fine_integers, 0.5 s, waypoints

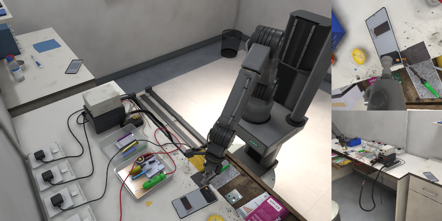R 550 165 62, 46 16 -87, -28 -91 -32, 40. Base. Camera 936 483 863, -42 -61 -67, -82 57 -1
55040,16547,6156,-27717,5118,-6425,4000,0,0,0

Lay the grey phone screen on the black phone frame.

59279,17635,3427,-30172,5596,-1767,4000,-1,1,0
